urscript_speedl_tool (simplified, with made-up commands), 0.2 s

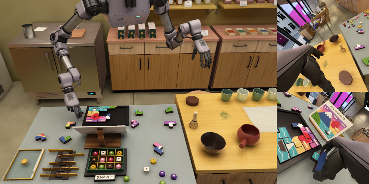R -397 899 1073, -1 100 0, 48 0 -88, 71, tips 15 3 124, 24 89 125, 5 89 125, -12 42 55, -28 40 51. L 369 642 1248, 0 100 0, -40 0 92, 96, tips 15 12 123, 26 -105 124, 5 -106 125, -16 -106 122, -40 -102 103. Base. Camera 953, -1 57 82, 100 1 0

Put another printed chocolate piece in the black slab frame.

right: speedl(in_tool([0.119, 0.044, 0.002, 0.01, 0.02, -0.70]), a=5)
right: rq_move(106)
right: set_thumb([0.000, 0.000, 0.000])
right: set_index([0.000, 0.000, 0.000])
right: set_middle([0.000, 0.000, 0.000])
right: set_ring([0.000, 0.000, 0.000])
right: set_little([0.000, 0.000, 0.000])
left: speedl(in_tool([0.000, 0.000, 0.000, 0.00, 0.00, 0.00]), a=5)
left: rq_move(0)
left: set_thumb([0.000, 0.000, 0.000])
left: set_index([0.000, 0.000, 0.000])
left: set_middle([0.000, 0.000, 0.000])
left: set_ring([0.000, 0.000, 0.000])
left: set_little([0.000, 0.000, 0.000])
set_base([0.000, 0.000, 0.00])
